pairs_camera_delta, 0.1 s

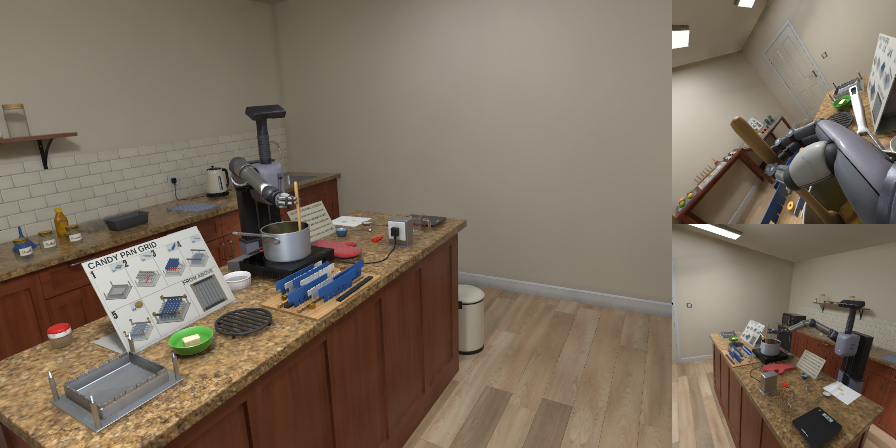R -160 -95 1827, 91 9 -40, -41 30 -86, 10, tips 13 26 104, 22 48 106, 5 49 106, -9 37 46. Base. Camera 657, -8 -96 -26

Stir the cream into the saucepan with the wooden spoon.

position x=-46 y=-5 z=+25 rotation rx=+0.0 ry=+0.2 rz=-0.2 grip=-10 thumb thumb_x=+3 thumb_y=+26 thumb_z=-11 index index_x=-4 index_y=-13 index_z=-5 middle middle_x=-1 middle_y=-14 middle_z=-8 ring ring_x=+0 ring_y=+0 ring_z=+0 | base forward=+0 left=+0 turn_left=+0.0
